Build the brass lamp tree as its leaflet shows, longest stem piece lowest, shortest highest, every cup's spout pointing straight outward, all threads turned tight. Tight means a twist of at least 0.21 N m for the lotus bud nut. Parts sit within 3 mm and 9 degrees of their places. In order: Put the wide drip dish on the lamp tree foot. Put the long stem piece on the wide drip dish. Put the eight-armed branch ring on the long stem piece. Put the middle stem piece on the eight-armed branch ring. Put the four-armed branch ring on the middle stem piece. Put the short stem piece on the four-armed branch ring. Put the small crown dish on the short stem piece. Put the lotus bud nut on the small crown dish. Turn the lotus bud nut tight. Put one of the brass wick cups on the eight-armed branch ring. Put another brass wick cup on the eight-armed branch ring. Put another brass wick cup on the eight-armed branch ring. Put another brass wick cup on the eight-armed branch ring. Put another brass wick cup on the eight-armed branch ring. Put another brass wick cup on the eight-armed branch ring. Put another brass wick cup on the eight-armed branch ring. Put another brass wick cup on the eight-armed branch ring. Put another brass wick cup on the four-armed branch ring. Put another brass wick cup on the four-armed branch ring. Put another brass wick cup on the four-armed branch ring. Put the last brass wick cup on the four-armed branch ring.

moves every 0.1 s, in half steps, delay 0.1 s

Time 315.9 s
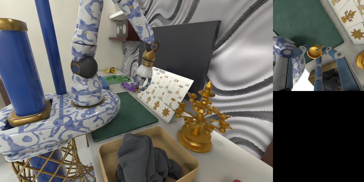C522 R511560410484597517568524430029t500464647i514508647m487508647e463445381

R579468411494552498500
R582468410494554498500e519508469
R581468412496554498500
R581468412496554498500
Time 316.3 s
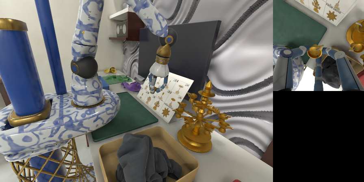C522 R529553392492598520535521409029t500464647i514508647m487508647e467447375

R583468413494554500500
R582470415494552500500
R582470415496554498500
R583470417496554500500
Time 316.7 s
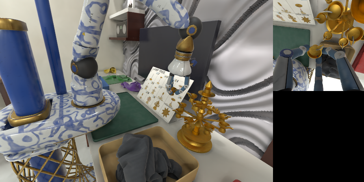C522 R549545370501598519490519402029t500464647i514508647m487508647e475451369

R589474420493554501500
R591480425491554501500e560540475
R591494440490552503500
R588508458488546504500
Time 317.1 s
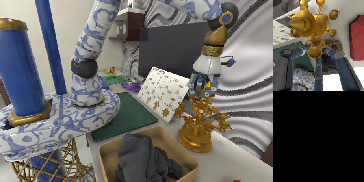C522 R569541354504599513452514413029t500464647i514508647m487508647e489460364

R579526487485534505500
R566538512484522507500
R547536523487512505500
R529528525491504505500
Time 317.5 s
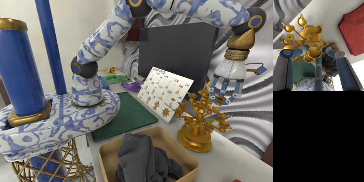C522 R582547353501600504437504423029t500464647i514508647m487508647e503472367

R513514516495502502500
hold
hold
hold
